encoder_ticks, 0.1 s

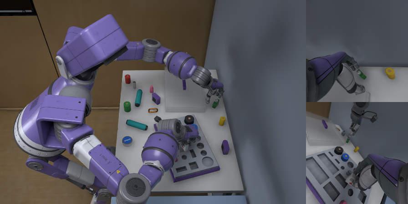R joints 109 50 -92 120 52 -57 48, 496 -85 111, 0 0 -100, 85 53 0, 12, tips 15 31 124, 24 59 125, 6 57 125, -10 43 56. L joints 100 29 -73 78 35 -87 82, 660 178 101, 0 -1 -100, -81 -59 1, 58, tips 15 -11 125, 24 -83 126, 6 -83 125, -10 -40 66. Torso joints 380. Base. Camera 351 -761 1141, 1 66 -75, 100 -1 0
3290,2618,1000,3414,2639,1398,2596,12,15,31,124,24,59,125,6,57,125,-10,43,56,3183,2376,1221,2935,2446,1055,2979,58,15,-11,125,24,-83,126,6,-83,125,-10,-40,66,380,0,0,2048

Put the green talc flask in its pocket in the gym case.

3275,2590,1015,3376,2596,1350,2686,0,16,43,120,23,53,123,5,51,122,-10,42,56,3190,2338,1229,2837,2428,1039,3013,58,15,-10,125,24,-83,126,6,-83,126,-10,-40,65,381,0,0,2048
